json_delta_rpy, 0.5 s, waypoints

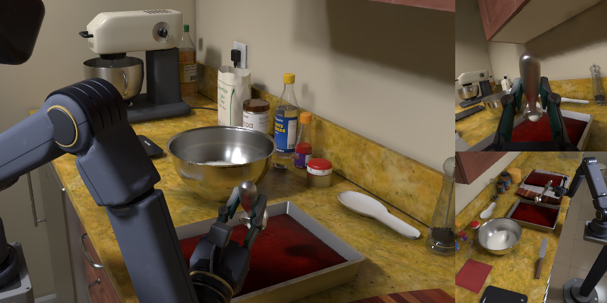R 490 -187 206, 70 58 42, 68 -71 -16, 26. Camera 151 -779 563, 43 82 -37, 89 -46 1

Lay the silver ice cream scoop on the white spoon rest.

{"arm": {"position": {"x": 0.0, "y": 0.0, "z": 30.0}, "rotation": {"roll": -1.5, "pitch": 0.9, "yaw": 0.1}, "grip": 0.00}}
